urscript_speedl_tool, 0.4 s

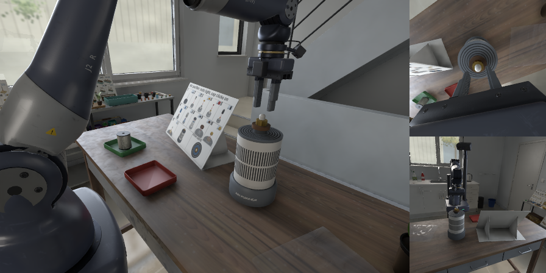R 167 141 551, 0 100 -1, 56 -1 -83, 38. Base. Camera 438, 1 40 92, 100 -3 0

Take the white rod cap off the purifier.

speedl(in_tool([0.001, 0.003, 0.063, 0.01, 0.01, 0.02]), a=5)
rq_move(167)
set_base([0.000, 0.000, 0.000])
